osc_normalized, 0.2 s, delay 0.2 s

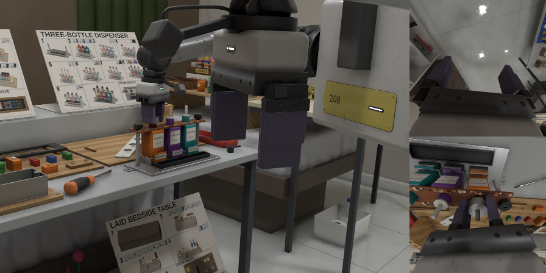R 352 -532 140, 0 0 -100, 77 64 0, 33. L 506 347 294, 0 0 -100, 0 -100 0, 94. Base. Camera 719 740 400, -37 -90 -23, -93 38 4

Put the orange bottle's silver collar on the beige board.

[0.003, 0.001, 0.001, 0.001, 0.000, 0.069, 1.00, 0.000, 0.000, 0.000, 0.000, 0.000, 0.000, -1.00, 0.000, 0.000, 0.000]
